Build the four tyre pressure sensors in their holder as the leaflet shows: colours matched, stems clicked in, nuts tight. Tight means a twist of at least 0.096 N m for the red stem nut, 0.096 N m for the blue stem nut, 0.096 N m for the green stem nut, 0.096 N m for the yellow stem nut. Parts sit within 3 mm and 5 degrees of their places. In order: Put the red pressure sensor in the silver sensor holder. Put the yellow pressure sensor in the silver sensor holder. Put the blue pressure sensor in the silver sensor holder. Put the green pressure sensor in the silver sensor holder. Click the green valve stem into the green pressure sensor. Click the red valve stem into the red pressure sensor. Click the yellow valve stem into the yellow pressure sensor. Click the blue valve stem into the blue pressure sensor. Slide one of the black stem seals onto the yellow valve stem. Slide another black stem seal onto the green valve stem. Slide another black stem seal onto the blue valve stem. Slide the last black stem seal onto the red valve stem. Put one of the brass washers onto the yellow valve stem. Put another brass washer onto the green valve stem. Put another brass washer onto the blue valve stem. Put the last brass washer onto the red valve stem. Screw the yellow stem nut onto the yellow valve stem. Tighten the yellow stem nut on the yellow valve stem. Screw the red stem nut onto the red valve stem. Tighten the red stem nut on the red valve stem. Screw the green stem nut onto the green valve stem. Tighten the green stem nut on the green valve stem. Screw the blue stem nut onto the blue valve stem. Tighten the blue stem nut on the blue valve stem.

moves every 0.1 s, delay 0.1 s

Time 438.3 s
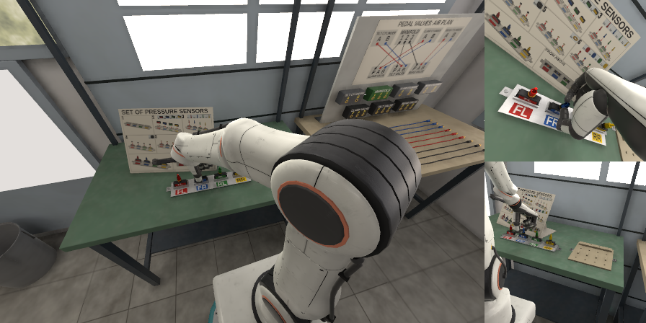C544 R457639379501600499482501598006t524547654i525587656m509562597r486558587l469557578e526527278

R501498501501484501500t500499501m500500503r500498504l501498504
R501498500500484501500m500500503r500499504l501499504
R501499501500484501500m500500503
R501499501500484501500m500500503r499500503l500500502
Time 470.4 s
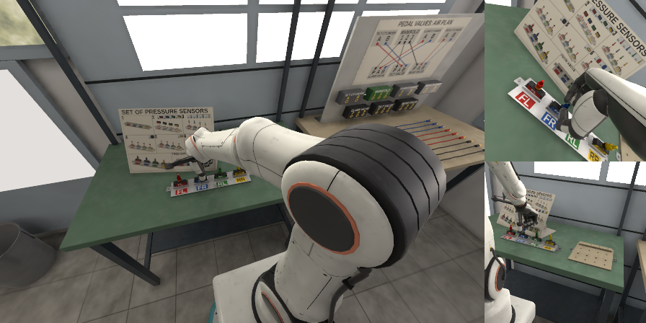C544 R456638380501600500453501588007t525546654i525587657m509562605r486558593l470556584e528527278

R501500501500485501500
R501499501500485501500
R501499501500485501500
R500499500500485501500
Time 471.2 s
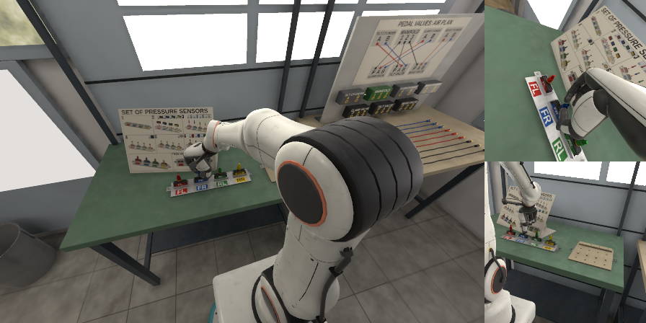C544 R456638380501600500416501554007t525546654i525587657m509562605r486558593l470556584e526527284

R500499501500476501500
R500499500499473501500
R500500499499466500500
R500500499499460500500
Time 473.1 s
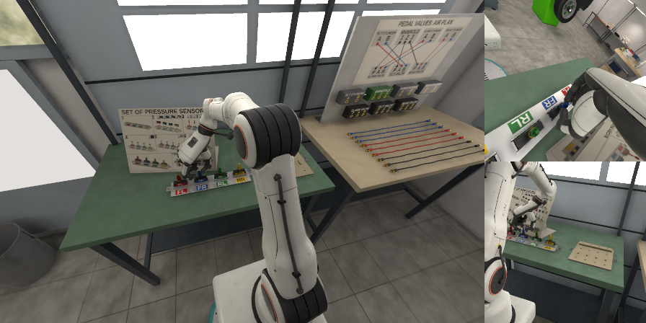C544 R455638379500600499427500432007t525546654i525587657m509562605r486558593l470556584e513540317

R501499498500494500500t500505501i501495500
R501499499
Rt500500499i501495500
Rt500501499i500498499
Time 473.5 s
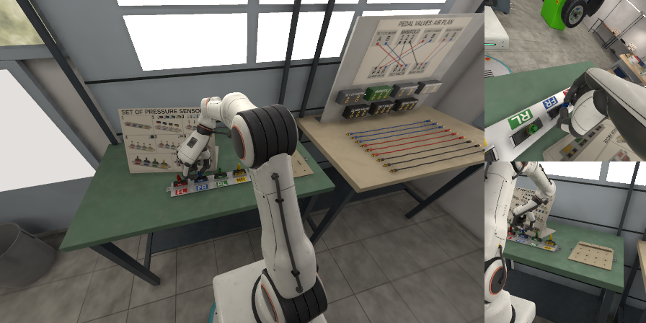C544 R455638379500600500432500427001t525550655i526583657m509562606r486558593l470556584e512541318

Rt501507496i501493496m500500496r500500497l500500498
Rt502513494i502489493m500499495r500500496l501500496
Rt502514493i502487493r500500496
R501499499500501500500t501514494m500500495r500500496l501501496
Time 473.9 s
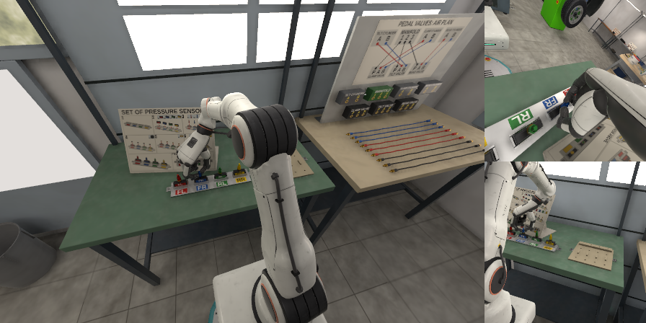C544 R455638379500600499432500427000t525551654i526581656m509561602r486557590l470556582e512541318

R501500500500507500500m500500495r500500496l501501496
R501501500501517500500r500500496
R501500500501533500500i503487493m500500496r499501496l500501497
R502500500500547500500m500500496r499501496l500501497
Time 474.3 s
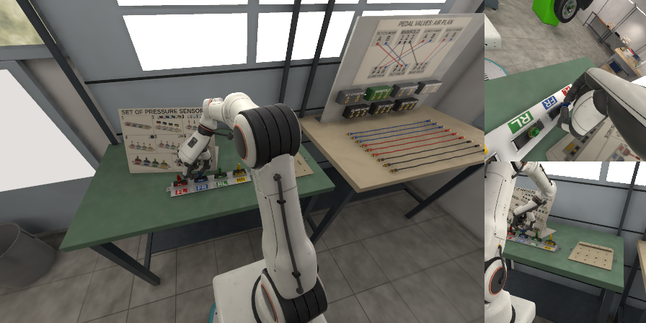C544 R455639379501600500419500441000t524551654i526581656m509561596r486557586l471557577e516537312

R503499501501551501500
R503499500502548501500m500501496r500501497l500501497
R503499499502542501500
R503499499502534501500
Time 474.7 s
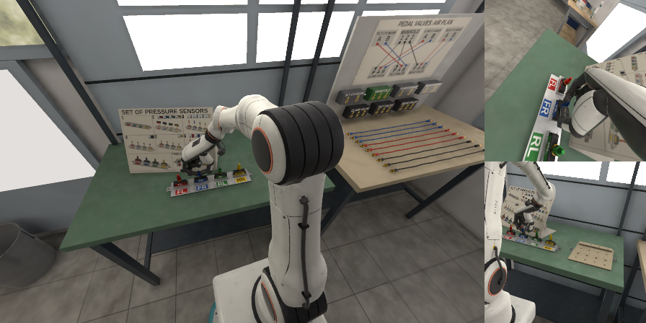C544 R455639380501600498401501510000t524552654i527581656m509562591r486558582l469558574e522530295

R502499499502530500500m500502498r499502498l500501499
R502499498502528500500
R502499498502523500500
R502499499502518500500
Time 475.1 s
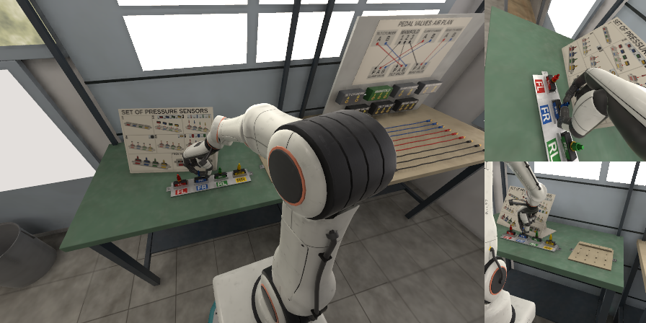C544 R456639380500600499415500553000t524552654i527581656m509564589r485560580l469560572e526527284

R501499499501516499500
R501499499501515499500
R501499498501515500500
R501499498500515500500
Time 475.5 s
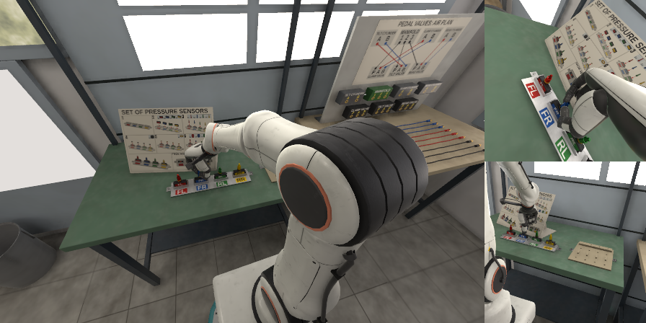C544 R456639380500600499431500572000t524552654i527581656m509564589r485560580l469560572e527527280

R501499499500515500500
R500500499500515499500
R501499499500515499500t503513494r500501499
R501499498500515499500
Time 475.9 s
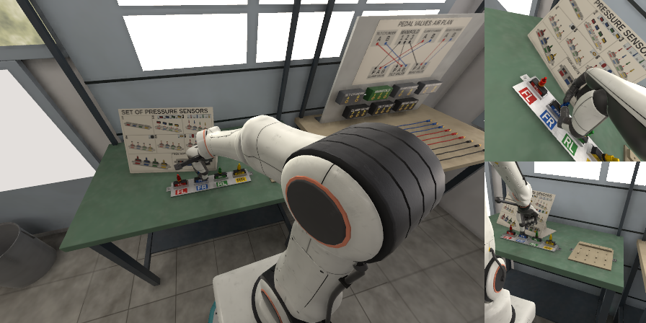C544 R456639380499600499449500586000t524552654i527581656m509564589r485560580l469560572e528527278

R501500498500515499500
R501500499500515499500
R501500499500515499500
R501500499500516499500
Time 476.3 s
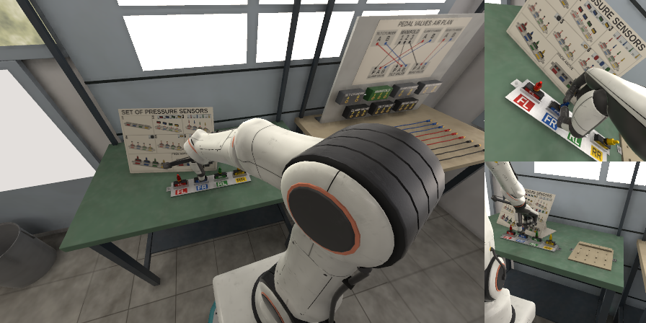C544 R456639380499600499470500595000t525552654i527581656m509564589r486561579l469560572e527527278

R501500498500522499500
R501500498500529499500
R501500499500533499500
R501500499499539499500
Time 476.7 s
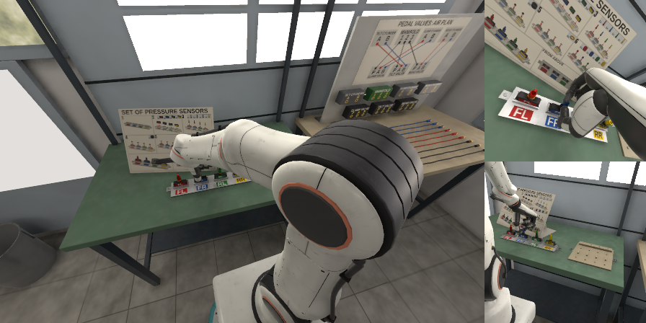C544 R456639379499600500507500600000t525552654i527581656m509564589r486561579l469560572e523527281

R500501498499545499500
R500501498499549498500
R500501497499551498500
R499501497498552499500
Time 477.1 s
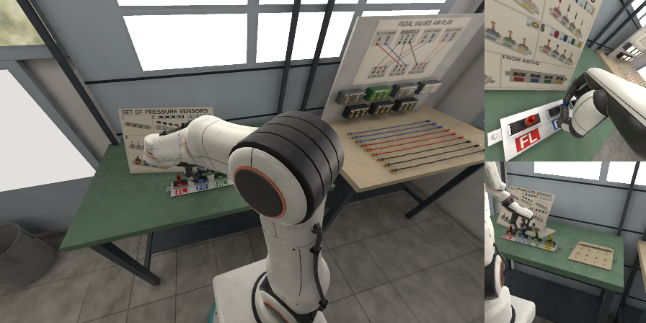C544 R457638379499600501569500572000t525552654i527581656m509564589r486561579l469560572e508532292

R499501498498553499500
R500502498497554499500
R499502498497555500500
R499501499498554500500
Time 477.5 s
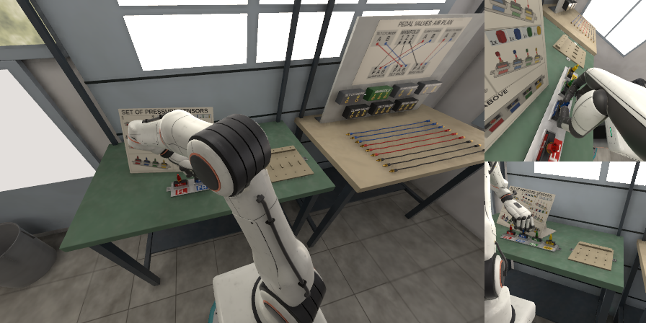C544 R456638378500600501600500500000t525552654i527581656m509564589r486561579l469560572e494543308

R500501499498554500500
R500501499498555501500
R500501500498554502500
R500501501499549502500
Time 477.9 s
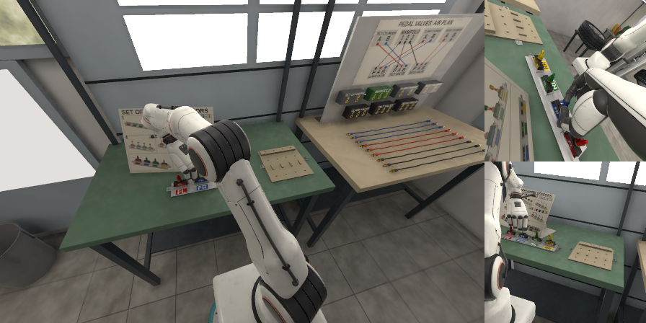C544 R455639378501600501568500426000t525552654i527581656m509564589r486561579l469560572e493552322

R500501500499540502500t503513495
R501500500499527502500t502507497i500492496
R501500500499513502500t500501500i500499500
R501499499t500499500i500501500
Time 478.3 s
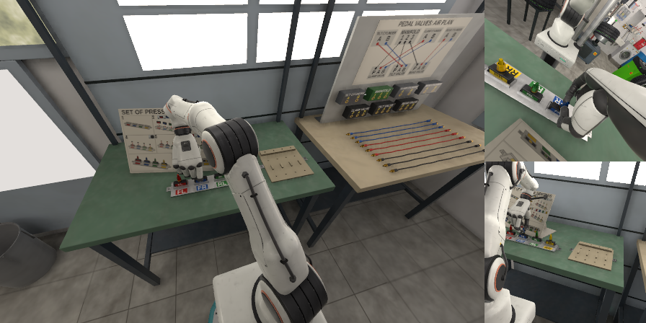C544 R455639378501600500522500402000t525551654i526581656m509564589r486561579l469560572e497552325

R501498499t500499500i501502500
R501498499500494501500t500498500i500502500
R501499499500483501500t500497500i500502500
R501499498500469500500i500502500
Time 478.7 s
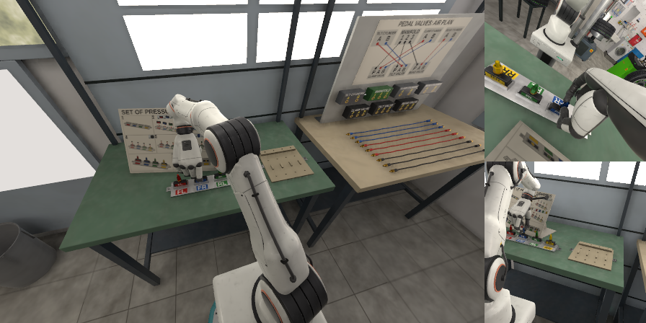C544 R455638378500600500528500404004t524549654i527584656m509564589r486561579l469560572e496552325

R502499498500457500500
R501499498500450499500i499502500m500499505r500499502l501498503
R502499499501448499500m500499507r500500505l501497504
R502499499501447499500m500499508r501498505l500497504
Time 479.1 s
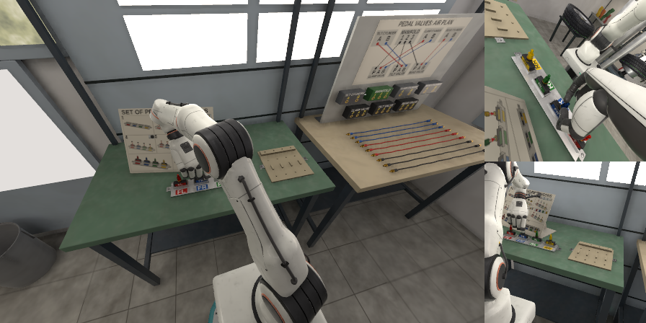C544 R455638378499600500581501441006t524547654i526586656m509564591r486560581l469558574e492548316

R503498499501447499500m500499508r501498509l500498508
R502498499501447499500i499500500m499499507r500498507l501499506
R502498500501447499500m499499507r499499506l501500505
R502498500501448499500m500500503r499500503l501500502
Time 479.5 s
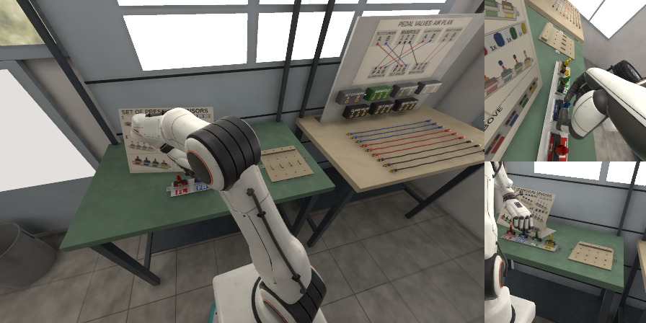C544 R456639378499600499598501518006t524547654i525587656m509562601r486558590l469556582e499538301

R501498500501448500500m500500503r500500503l501500502
R501498500501448501500l501500502
R501498500501449501500
R501498500502452501500l500500501
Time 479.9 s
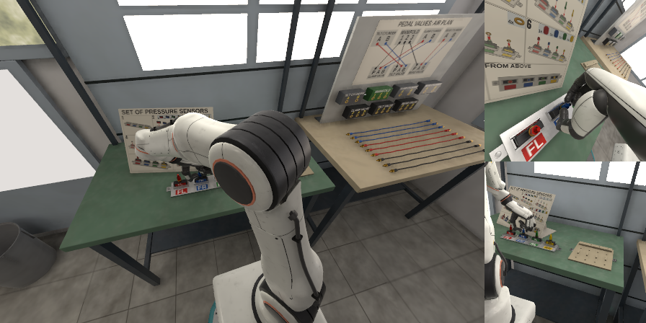C544 R456639379501600498556501583006t524547654i525587657m509561605r486558593l470556584e514529288

R501497500502456502500
R501498499501459502500
R502498500501467502500
R502498501501477502500
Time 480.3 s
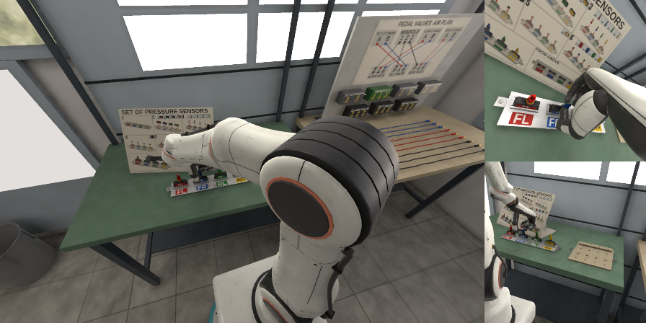C544 R456639379501600499494501600006t524547654i525587657m509561605r486558593l470556585e525527279

R501498501501482501500
R501498500501484501500
R501498500500484501500
R501499501500483501500
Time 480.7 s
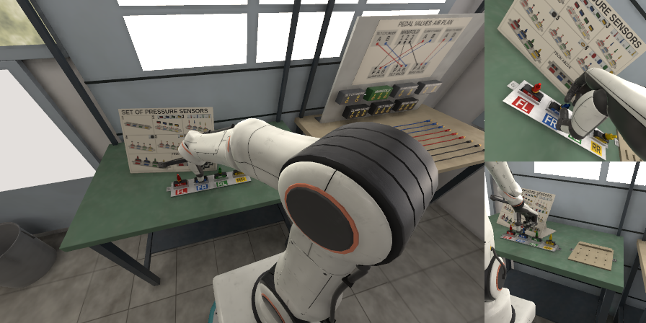C544 R456638379501600500467501594006t524547654i525587657m509561605r486558593l470556585e528527277

R501499501500484501500
R501499501500485501500
R501499501500485501500
R501499501500485501500
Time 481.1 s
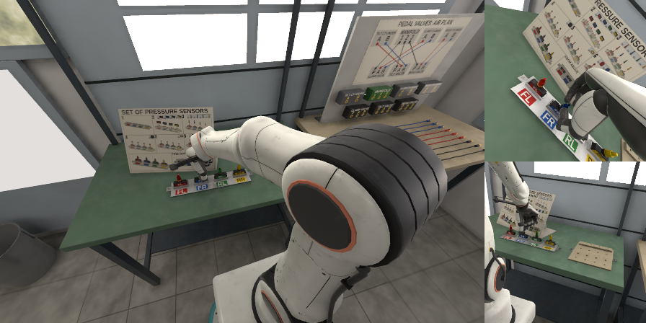C544 R456638380501600500445501583006t524547654i525587657m509561605r486558593l470556585e528527278

R501499501500485501500
R500499500500485501500
R500500500499485501500
R500500500499482501500
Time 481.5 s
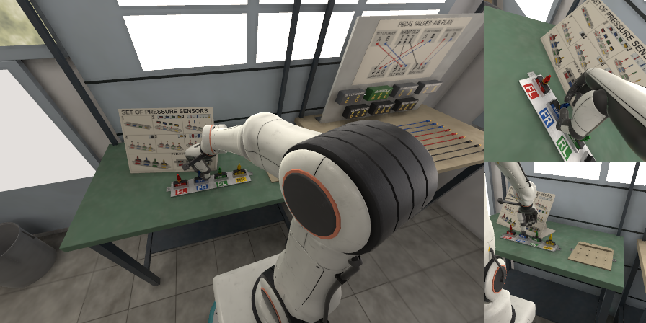C544 R456638380501600500427500568006t524547654i525587657m509561605r486558593l470556585e527527281

R500500500499478501500
R500499500500477501500
R500499500499476501500
R500499500499472500500
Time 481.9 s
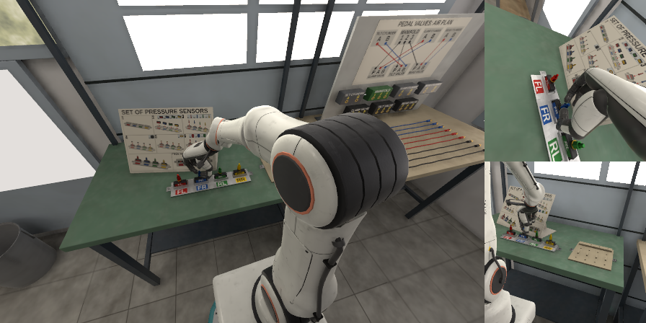C544 R455638380500600501409500540006t524547654i525587657m509561605r486558593l470556585e525528288

R500500500499465500500
R499500499499460500500
R499501499498455500500
R500501498498451500500
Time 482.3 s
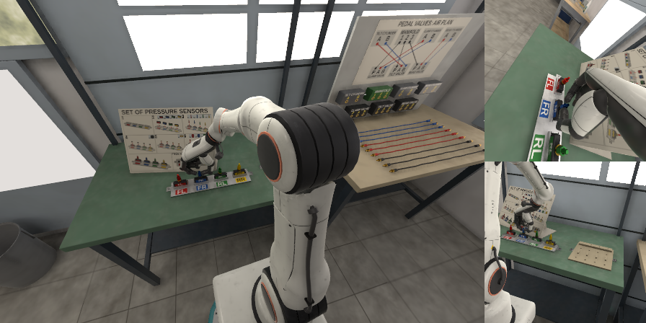C544 R455638380500600502401500486006t524547654i525587657m509561605r486558593l470556585e520533303

R500501499498457499500
R500500499498467499500t500500501
R501500499498481499500
R501500499
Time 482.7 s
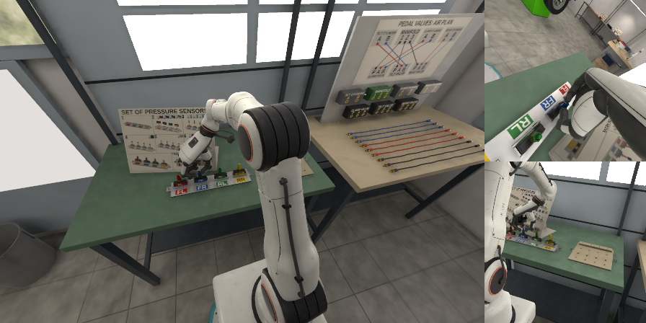C544 R454638379499600501425500434006t524547655i525587657m509561605r486558593l470556585e514539315

hold
hold
hold
hold
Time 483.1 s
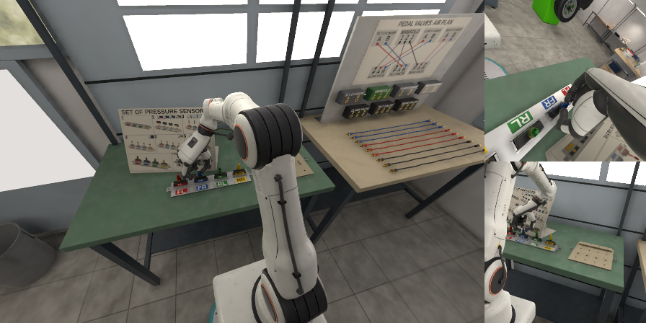C544 R454638379500600500426500433006t524547655i525587657m509561605r486558593l470556585e513540316

hold
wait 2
R502499499500495500500
R502499498500491500500t500503500i500497500
Rt500505500i501495500
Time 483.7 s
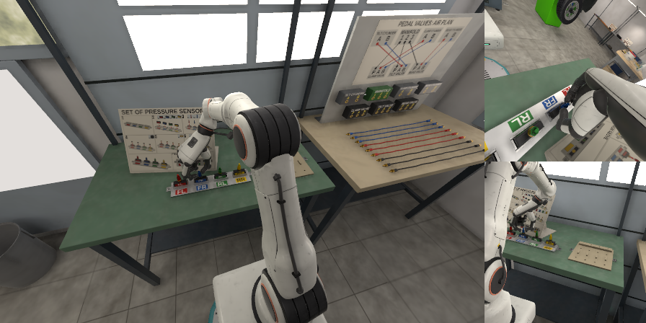C544 R455638379500600500431500428006t524547655i525587657m509561605r486558593l470556585e513541317

R501500499
Rt500499500i501495500
Rt500499499i500499499
Rt501505497i501494497m500500498r500500498l500500498
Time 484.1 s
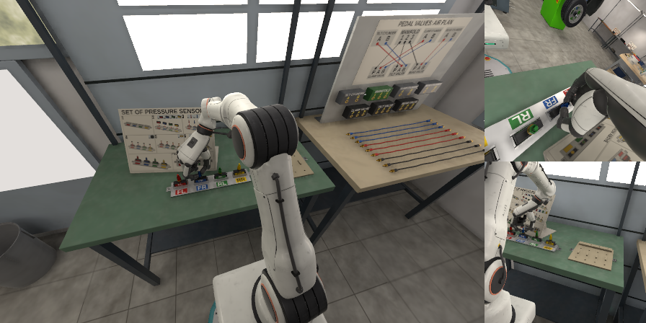C544 R455638379500600500431500427002t524549655i526582657m509562605r486558593l470556585e512541317

Rt502513494i502490494m500500495r500500496l501500496
Rt502516492i502486492r500500496l501501496
R501499499500501500500i502487493m500500495r500500496l501501496
R500501500500507500500t501515493i502486493m500500496r500500496l501501496
